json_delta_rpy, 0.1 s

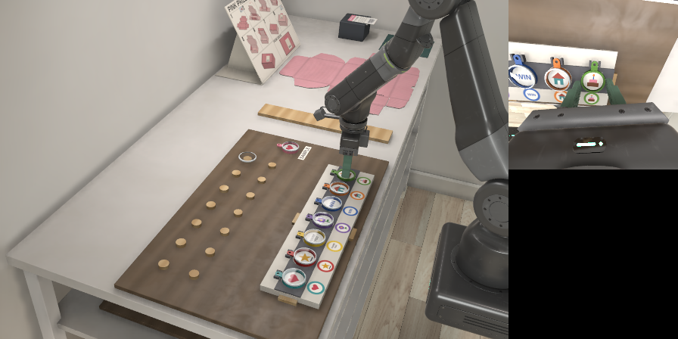R 436 -230 58, 0 0 -100, 15 -99 0, 47. Base. Camera 223 1006 886, 30 -77 -56, -93 -37 2

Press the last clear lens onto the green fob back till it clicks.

{"arm": {"position": {"x": 11.2, "y": 0.7, "z": 2.8}, "rotation": {"roll": 0.2, "pitch": -0.1, "yaw": 0.0}, "grip": 0.56}}
